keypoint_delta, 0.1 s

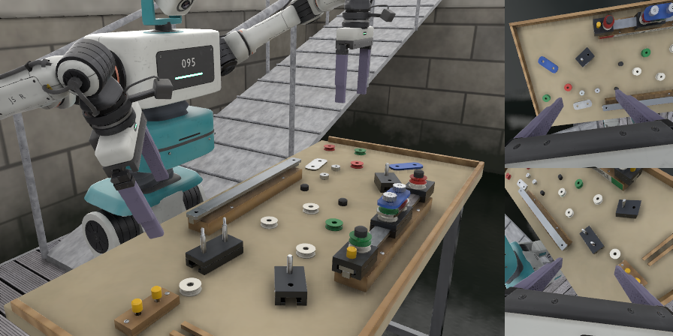R -166 313 698, 22 91 35, 8 34 -94, 128. L 257 223 1164, 0 100 0, -57 0 -82, 128. Base. Camera 463, 0 34 94, 100 1 0

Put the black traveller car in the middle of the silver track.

R532496521471507498517497502 L500500500 B500500500
